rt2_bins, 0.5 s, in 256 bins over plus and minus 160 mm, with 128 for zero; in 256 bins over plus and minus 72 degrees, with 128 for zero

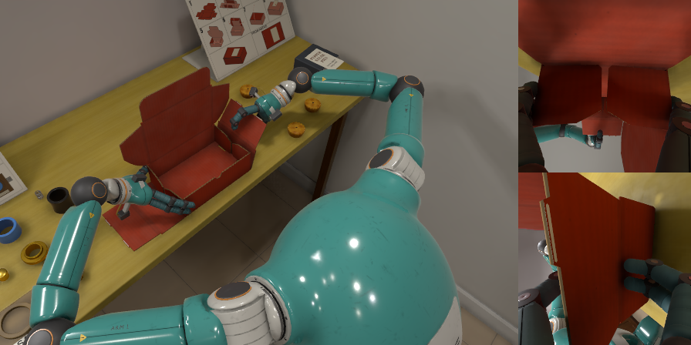R 496 -125 90, 17 89 -43, 1 -43 -90, 42, tips 0 -29 131, 12 30 133, -12 30 131. L 499 106 42, 0 -79 -62, 100 0 1, 126, tips 0 85 139, 12 -85 140, -12 -89 137. Base. Camera -80 407 883, 42 -47 -78, -70 -71 5

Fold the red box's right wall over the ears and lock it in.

0 126 106 137 108 128 128 140 128 124 130 128 131 129 128 132 131 128 128 128 128 128 128 0 128 128 128 128 128 128 128 128 128 128 128 128
